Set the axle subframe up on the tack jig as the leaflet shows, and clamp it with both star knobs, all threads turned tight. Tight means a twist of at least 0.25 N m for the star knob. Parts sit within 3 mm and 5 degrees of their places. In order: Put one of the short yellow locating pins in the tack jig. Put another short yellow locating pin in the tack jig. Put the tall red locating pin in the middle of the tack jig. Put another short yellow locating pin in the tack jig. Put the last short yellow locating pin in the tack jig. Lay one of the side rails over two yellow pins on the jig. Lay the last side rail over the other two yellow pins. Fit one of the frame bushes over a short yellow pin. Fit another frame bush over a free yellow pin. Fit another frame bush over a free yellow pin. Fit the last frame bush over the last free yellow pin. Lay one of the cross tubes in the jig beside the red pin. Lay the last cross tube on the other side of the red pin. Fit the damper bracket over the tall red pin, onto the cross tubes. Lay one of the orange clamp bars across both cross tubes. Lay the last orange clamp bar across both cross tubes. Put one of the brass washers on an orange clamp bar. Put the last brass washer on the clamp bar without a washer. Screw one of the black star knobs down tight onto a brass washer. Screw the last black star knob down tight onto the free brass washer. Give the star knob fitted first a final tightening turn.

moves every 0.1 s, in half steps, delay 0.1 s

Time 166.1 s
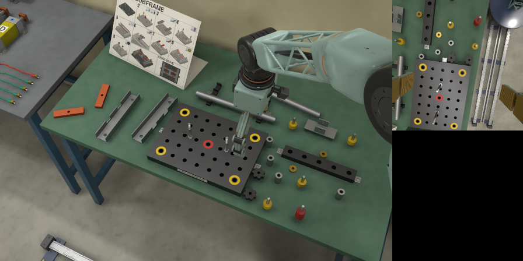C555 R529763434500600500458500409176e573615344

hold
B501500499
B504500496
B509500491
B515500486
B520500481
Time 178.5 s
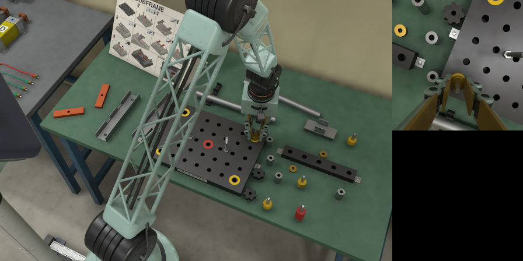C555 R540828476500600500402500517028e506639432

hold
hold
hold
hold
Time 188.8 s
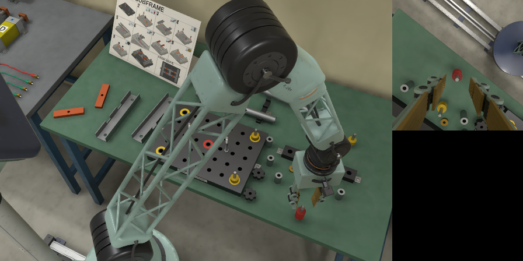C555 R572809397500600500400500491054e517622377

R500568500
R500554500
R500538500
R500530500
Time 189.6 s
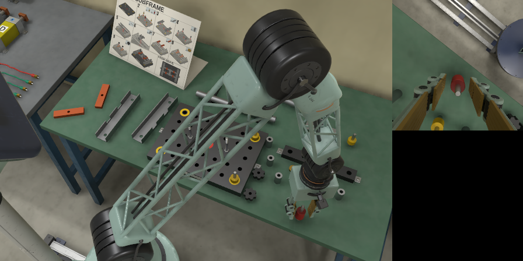C555 R572827397500600500400500491054e532632382

R500500500
hold
hold
hold
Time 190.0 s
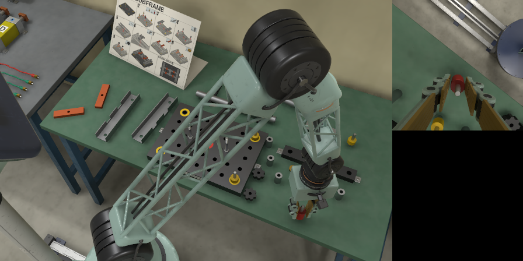C555 R572827397500600500400500491029e532632382

hold
hold
hold
R498478500
R496452502
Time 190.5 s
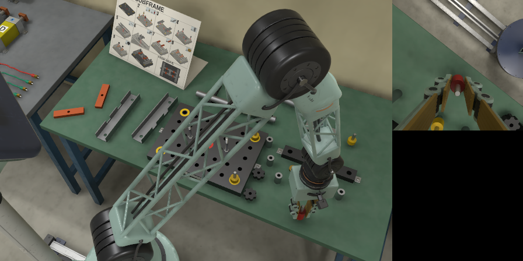C555 R572827397500600500400500491029e532632382

R491420509
R483404517
R468398530
R457406543
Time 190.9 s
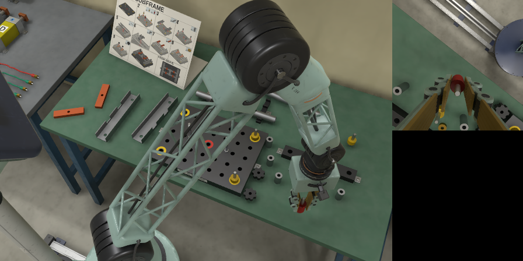C555 R570812398501600500400500491028e518623379

R444420554
R434432563
R427446569
R421458574
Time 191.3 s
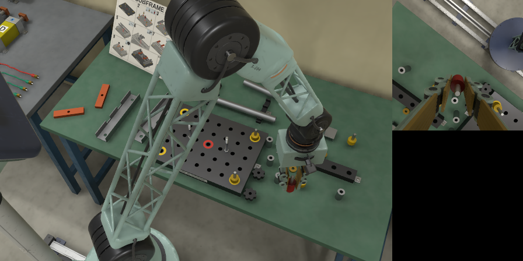C555 R559794409502600499400501491029e497613379

R419472578
R417480580
R415488580
R413494578
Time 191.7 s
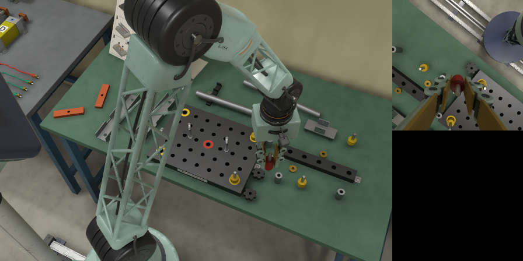C555 R542788425502600498400502491028e483609383

R415500578
R415504580
R415510580
R415518580
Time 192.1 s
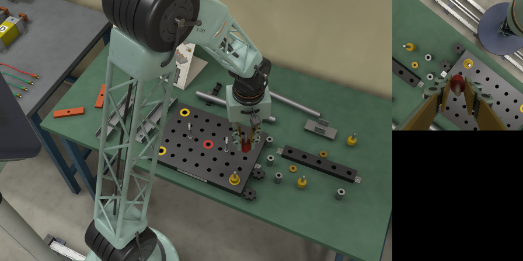C555 R524787442502600498400502491028e475609389

R417528578
R421538574
R427554569
R436568561
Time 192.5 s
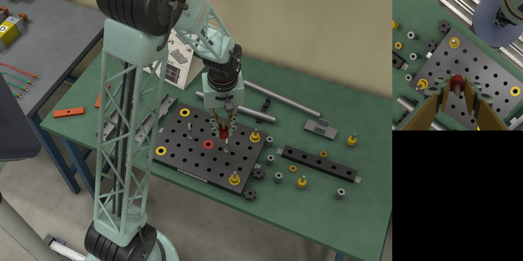C555 R507793458502600498400502491029e471612401

R451584548
R466590530
R481576517
R492552505504500502500
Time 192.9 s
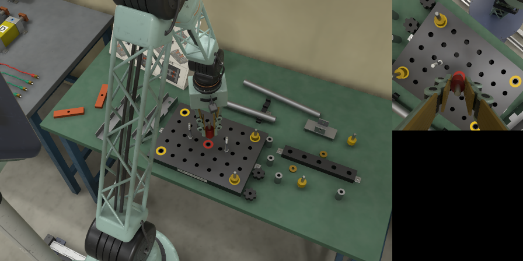C555 R496810468501600498400501491028e473620420

R498526500
hold
hold
hold
